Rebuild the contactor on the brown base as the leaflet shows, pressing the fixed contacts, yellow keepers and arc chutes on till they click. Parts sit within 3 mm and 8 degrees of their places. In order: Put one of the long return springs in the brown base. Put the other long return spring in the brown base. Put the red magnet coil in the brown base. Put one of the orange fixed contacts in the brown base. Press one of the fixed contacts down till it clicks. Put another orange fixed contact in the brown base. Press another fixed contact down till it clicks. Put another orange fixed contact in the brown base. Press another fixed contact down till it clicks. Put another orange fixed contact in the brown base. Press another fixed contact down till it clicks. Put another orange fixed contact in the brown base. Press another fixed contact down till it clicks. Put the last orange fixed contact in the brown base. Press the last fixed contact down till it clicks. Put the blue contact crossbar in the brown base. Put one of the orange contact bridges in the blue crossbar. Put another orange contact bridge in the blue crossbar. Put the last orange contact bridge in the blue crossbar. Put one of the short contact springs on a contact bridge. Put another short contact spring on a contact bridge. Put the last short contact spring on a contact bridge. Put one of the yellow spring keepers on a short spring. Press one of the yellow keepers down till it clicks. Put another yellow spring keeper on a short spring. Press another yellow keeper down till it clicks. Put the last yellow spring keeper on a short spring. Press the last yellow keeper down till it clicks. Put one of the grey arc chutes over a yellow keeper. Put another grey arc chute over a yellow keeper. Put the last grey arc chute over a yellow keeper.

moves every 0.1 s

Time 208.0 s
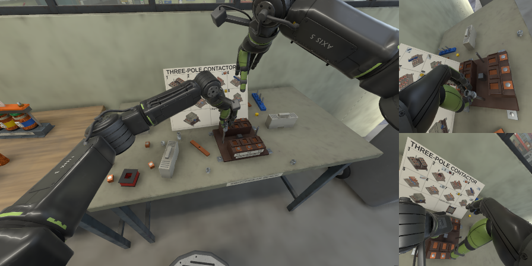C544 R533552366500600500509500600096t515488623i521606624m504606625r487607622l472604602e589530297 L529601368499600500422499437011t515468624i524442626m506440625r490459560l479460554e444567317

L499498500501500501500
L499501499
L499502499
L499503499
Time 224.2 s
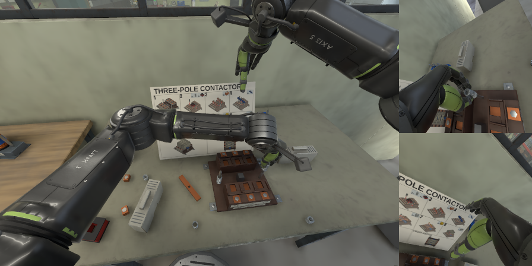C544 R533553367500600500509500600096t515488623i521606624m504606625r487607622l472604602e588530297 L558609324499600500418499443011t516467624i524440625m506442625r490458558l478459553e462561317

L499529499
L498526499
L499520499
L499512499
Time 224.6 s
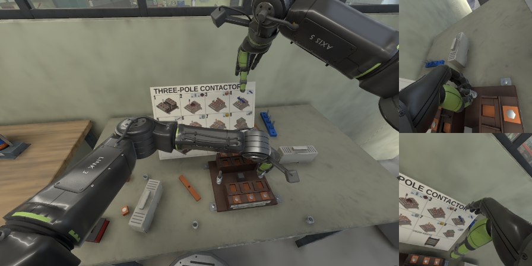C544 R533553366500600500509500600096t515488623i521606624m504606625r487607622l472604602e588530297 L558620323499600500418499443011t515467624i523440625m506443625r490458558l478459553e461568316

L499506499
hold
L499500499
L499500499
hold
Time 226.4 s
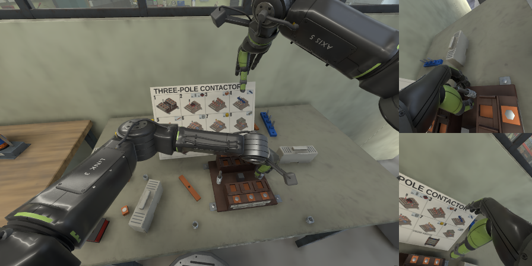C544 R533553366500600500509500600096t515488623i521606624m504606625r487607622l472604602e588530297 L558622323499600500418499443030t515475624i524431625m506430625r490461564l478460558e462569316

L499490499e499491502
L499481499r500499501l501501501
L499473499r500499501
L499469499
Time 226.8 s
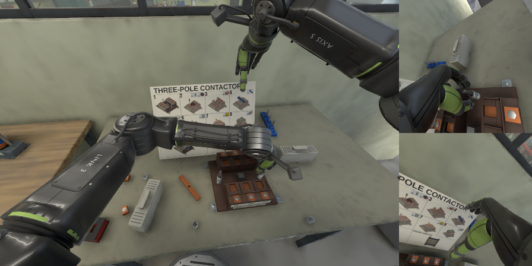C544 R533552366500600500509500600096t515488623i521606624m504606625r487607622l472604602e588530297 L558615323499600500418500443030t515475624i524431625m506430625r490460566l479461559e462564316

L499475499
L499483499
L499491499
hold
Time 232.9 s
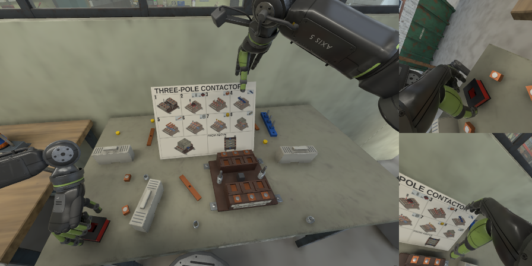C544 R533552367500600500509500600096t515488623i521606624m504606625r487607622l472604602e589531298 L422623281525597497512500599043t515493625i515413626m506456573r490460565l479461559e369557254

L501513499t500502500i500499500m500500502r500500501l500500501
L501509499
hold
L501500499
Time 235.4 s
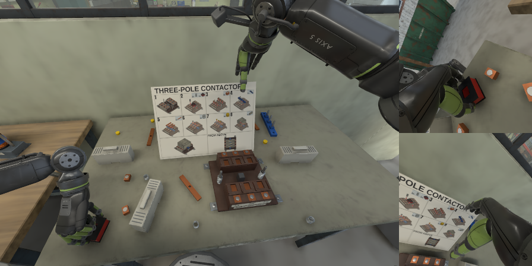C544 R533552367500600500509500600096t515488623i521606624m504606625r487607622l472604602e589531298 L422628281525597497512500599030t516483624i516420626m506456568r490460560l479460554e369558256

L502493502500499500500
L506482507500496500500m500500497r500499497l500499498
L512472517500490500500
L519465528500484500500i501521496m500500497l500499498
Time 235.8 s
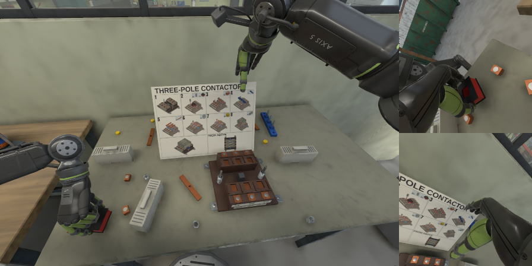C544 R534552367500600500509500600096t515488623i521606624m504606625r487607622l472604602e589531298 L426619287525597499501501600030t516483625i516420626m506456565r490459557l479459552e370558257

L525463534500480500500m500499498r499499499e506501523
L528464535500479500500e508500526
L533468533501478500500e509500526
L540472529501476500500r500498499l500499500
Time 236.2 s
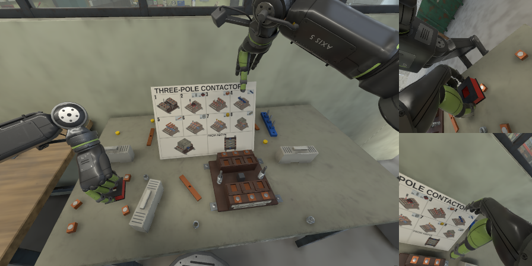C544 R534553367500600500509500600096t515488623i521606624m504606625r487607622l472604602e589531297 L439605303523597508468500595031t516483625i515420625m506455563r490458556l478459551e373559268

L546478524500476500500
L552485518500477500500
L556492512501477500500
L558496508501478499500e516502526
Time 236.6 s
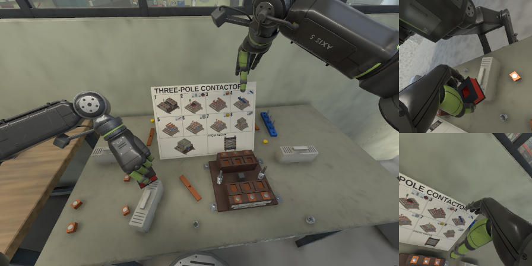C544 R533552367500600500509500600096t515488623i521606624m504606625r487607622l472604602e589530297 L462600311518597515437500578031t516483625i515420625m506455563r490457556l478458551e380560281

L558498506501479499500e521500529
L558498505501479500500e523502530
L559498505501478499500e529499532
L560499505501478499500
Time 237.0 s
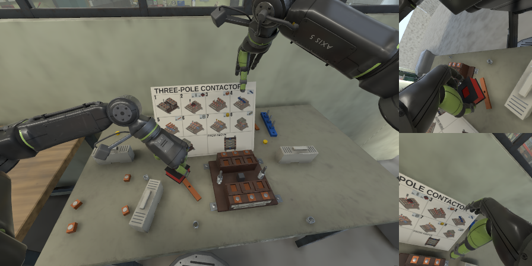C544 R533552367500600500509500600096t515488623i521606624m504606625r487607622l472604602e589530297 L487600314512597520415500553031t516483625i515420625m506455563r490457556l478458551e390560295

L559498505501479499500
L559498506501479499500
L559498506501479499500
L559498505502479499500
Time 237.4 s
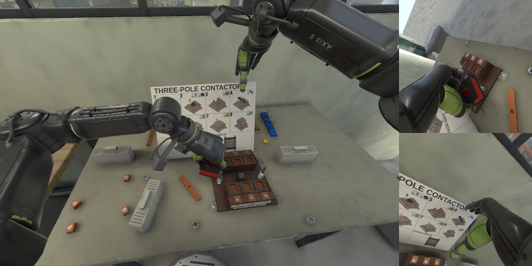C544 R533552367500600500509500600096t515488623i521606624m504606625r487607622l472604602e589530297 L512600317505597522403499524031t516483625i515420625m506455563r490457556l478458551e409558309

L559499505502479500500
L558501506501479500500t500480496
L550511505501481499500
L537525504502486499500
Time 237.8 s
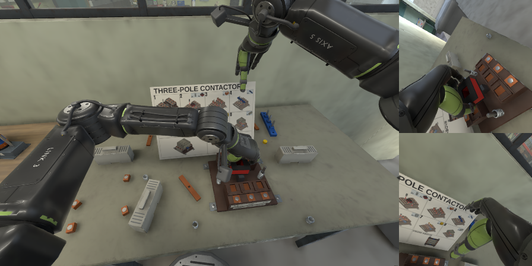C544 R533552366500600500509500600096t515488623i521606624m504606625r487607622l472604602e588530297 L535604320497597523400498494031t515483624i515420625m506455563r490457556l478458551e434557318

L522530502502492499500e525519501
L508525500501497499500e510516499
L501516499501499499500e502510499
L499507499e498504500
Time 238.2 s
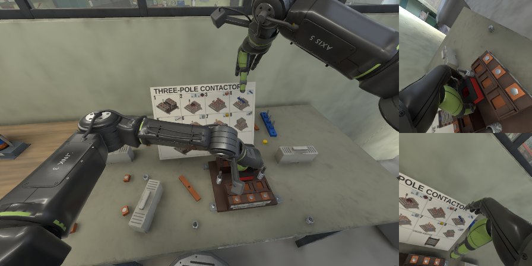C544 R533553366500600500509500600096t515488623i521606624m504606625r487607622l472604602e589531297 L539614320496597523401499489031t515483624i515420625m506455563r490457556l478458551e441564318

hold
hold
hold
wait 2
L498498499
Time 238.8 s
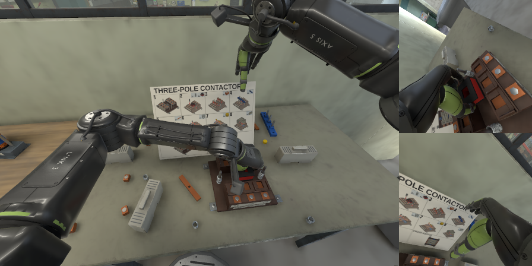C544 R533552366500600500509500600096t515488623i521606624m504606625r487607622l472604602e589530297 L539614320497597524401499489031t515483624i515420625m506455563r490457556l478458551e441564318

hold
hold
L499498498
hold
hold
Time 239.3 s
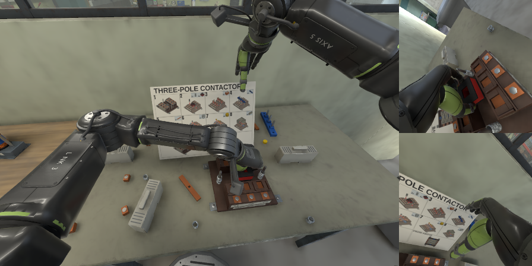C544 R533552366500600500509500600096t515488623i521606624m504606625r487607622l472604602e589530297 L539614320497597524401499489031t515483624i515420625m506455563r490457556l478458551e441564318

L499498498502500500500
L498498498504499499500
L498499498
L499500498501500500500
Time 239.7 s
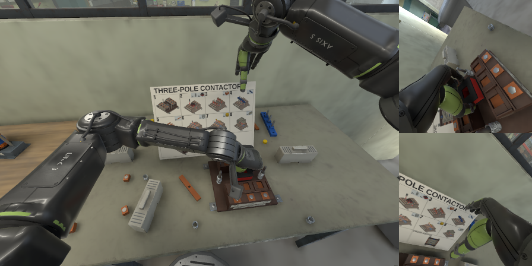C544 R533552366500600500509500600096t515488623i521606624m504606625r487607622l472604602e589530297 L538615320497596527401500488031t515483624i515420625m506455563r490457556l478458551e440564318

L499501499
L499502499
L499502499
L500502499
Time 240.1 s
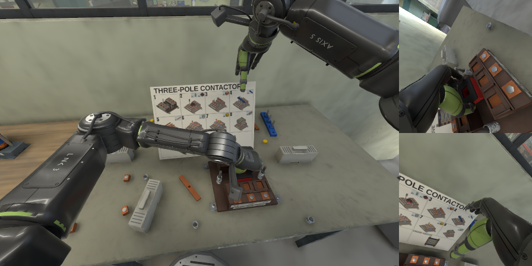C544 R533552366500600500509500600096t515488623i521606624m504606625r487607622l472604602e589530297 L538616320497596527401500489031t515483624i515420625m506455563r490457556l478458551e440565318

L500501499
hold
hold
L499509499
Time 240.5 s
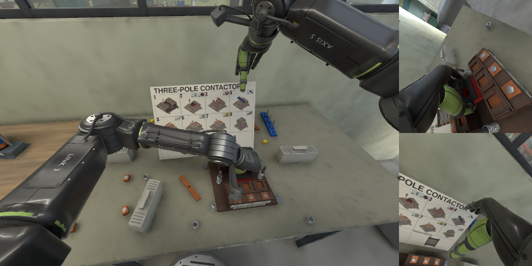C544 R533552366500600500509500600096t515488623i521606624m504606625r487607622l472604602e589530297 L538617320497596527401500489031t515483624i515420625m506455563r490457556l478458551e441566317

L499520499
L499518499
L499509499
hold
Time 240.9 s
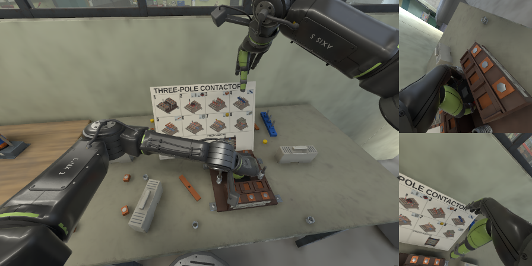C544 R533552366500600500509500600096t515488623i521606624m504606625r487607622l472604602e589530297 L538624320497596527401500489031t515483624i515420625m506455563r490457556l478458551e441571317

L499499498
hold
hold
L499499499t500484497i502516498
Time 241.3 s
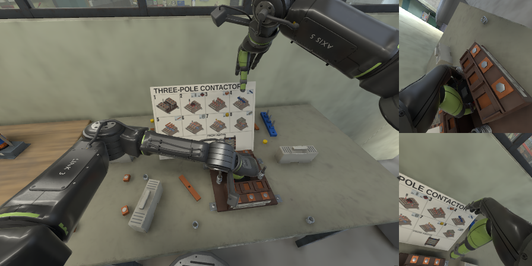C544 R533552366500600500509500600096t515488623i521606624m504606625r487607622l472604602e589530297 L538625320497596527401500489031t515483624i515420625m506455563r490457556l478458551e440571317

L499498499t500495500i501505500
Lt500501500i500499500
Lt500503500i499497500
Lt500504500i500496500
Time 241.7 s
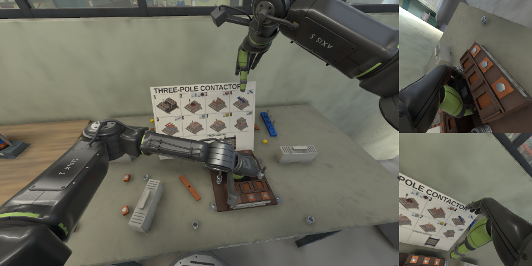C544 R533552366500600500509500600096t515488623i521606624m504606625r487607622l472604602e589530297 L538624320497596527401500489035t515486625i515417626m506455563r490457556l478458551e440571317

Lt500512500i500490500m500501505r500502504l501502503
Lt500510500i500493500m500502507l500501503
Lt500506500i500498500m500501507r500502506l500501504
Lm500500506r500500504l500501502
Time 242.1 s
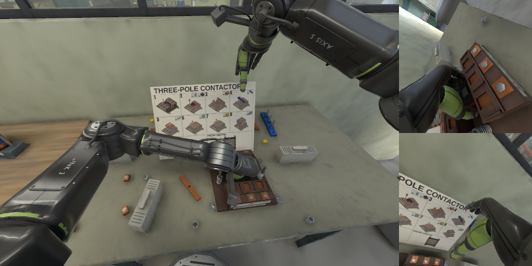C544 R533552367500600500509500600096t515488623i521606624m504606625r487607622l472604602e589530297 L538624320497596527401500489048t515496625i515410626m506457570r490459561l478459555e440571317

Lr500500504l501502504
L500496499t500499500m500500503
L500485499r500500502
L499472499r500500502l500500502
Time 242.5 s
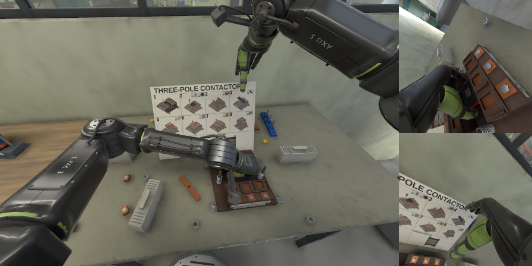C544 R533552367500600500509500600096t515488623i521606624m504606625r487607622l472604602e589530297 L538620320497596527401500489047t515496625i515411626m506457574r490459565l479461558e441569317

L496458498
L490450497r500501501e491468503
L473457495499499500500e475473499
L456472493497498499500e456484494
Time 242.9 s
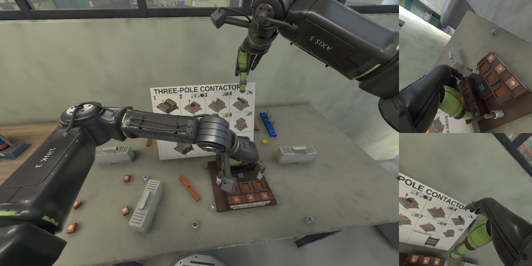C544 R533553367500600500509500600096t515488623i521606624m504606625r487607622l472604602e588531297 L530603319497596527401500488047t515496625i515411626m506457574r490460566l478461560e434559318

L446487493497498499500e446493487
L441496492496498500500
L441498492496498500500
L442503491496498500500
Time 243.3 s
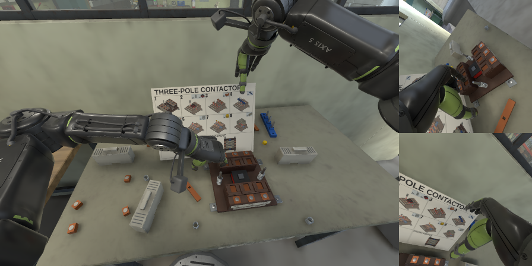C544 R533554367500600500509500600096t515488623i521606624m504606625r487607622l472604602e589531297 L505601316498598521401501484047t515496625i515411626m506457574r490460566l478461560e410557310

L443501491497498500500
L443501490497498500500
L443502489496498500500
L443504487496498500500
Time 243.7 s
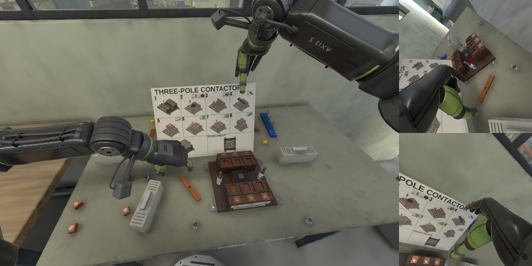C544 R533554367500600500509500600096t515488623i521606624m504606625r487607622l472604602e589531298 L480602311498599517402501481047t515496625i515411626m506457574r490460566l478461560e386558290

L444505486496498500500
L445506484496497500500
L446508482496498500500
L447509481497498500500e482495429
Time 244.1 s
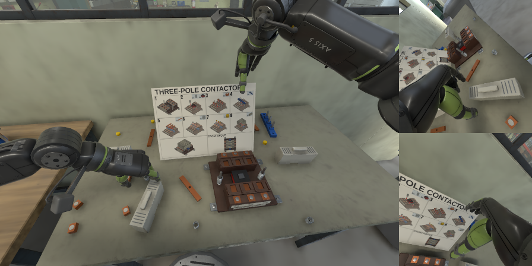C544 R533553367500600500509500600096t515488623i521606624m504606625r487607622l472604602e590531298 L456605304499599512402501478047t515496625i515411626m506457574r490460566l478461560e370555259

L447511480497498500500e489494430
L448512478496498500500e496494433
L449511478496498500500
L449512477496498500500
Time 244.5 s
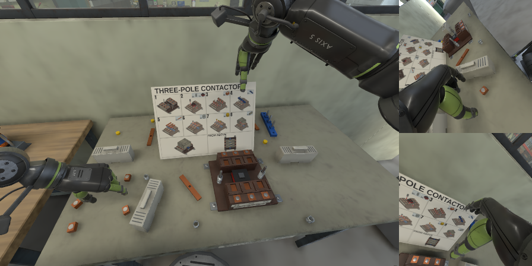C544 R533552367500600500509500600096t515488623i521606624m504606625r487607622l472604602e589531298 L432609295500600507403501474047t515496625i515411626m506457574r490460566l478461560e368551229

L450513477497498500500
L450513477497498500500
L452512479497499500500e510500468
L458510481497499500500
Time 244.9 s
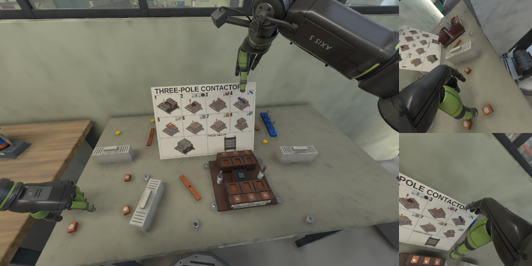C544 R533553367500600500509500600096t515488623i521606624m504606625r487607622l472604602e589531298 L411616285501600502404501471047t515496625i515411626m506457574r490460566l478461560e373550211

L469509486498499500500
L482508491
L493504496499500501500
hold
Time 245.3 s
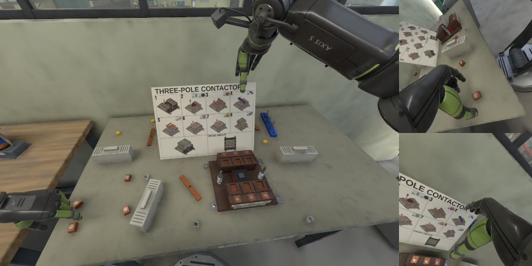C544 R534553367500600500509500600096t515488623i521606624m504606625r487607622l472604602e590531298 L404619282501600501404501471047t515496625i515411626m506457574r490460566l478461560e375550207

hold
hold
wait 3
L502499500
hold
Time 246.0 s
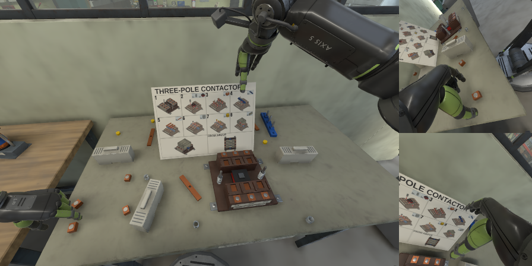C544 R534553367500600500509500600096t515488623i521606624m504606625r487607622l472604602e589531298 L404619282500600500404501471047t515496625i515411626m506457574r490460566l478461560e375550207

L502499499
hold
hold
L501508499500503500500t500490500i500510500
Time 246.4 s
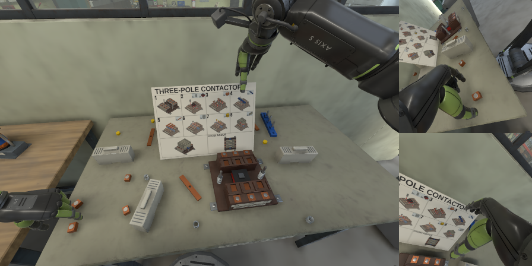C544 R534553367500600500509500600096t515488623i521606624m504606625r487607622l472604602e589531298 L404619282500600500404501471046t515495625i515411626m506457574r490460566l478461560e375550207

L501518499500505500500
L501520500500504500500t500491500i500510500
L501518499500503501500t500491500i500512500
L500514499t500491500i500511500
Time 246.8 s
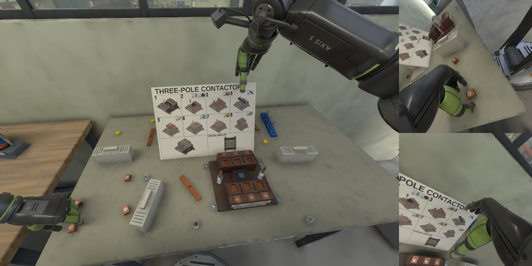C544 R534553367500600500509500600096t515488623i521606624m504606625r487607622l472604602e590531298 L404628282500600500403500477025t515482625i515427626m506457574r490460566l478461560e373550212

L501509499t500491500
L501504499t500498499i500506499
Lt501491498i501511497m500500498r500499498l501500498
L501499499t500498500i500499500m500499500r500499500l501500500
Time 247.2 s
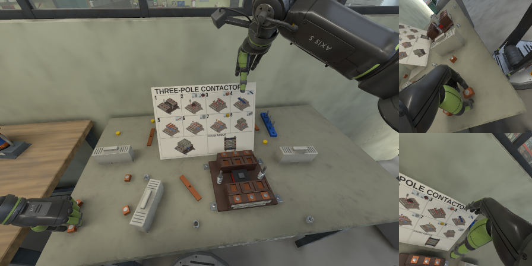C544 R534553367500600500509500600096t515488623i521606624m504606625r487607622l472604602e589531298 L404630282500600500403500477011t515473624i516438624m506457573r490460565l479461559e373551213

Lm500500501r500500501
Ll500500501
L501499499500498500500t500495500i500504500
L501498499500491499500t500494500
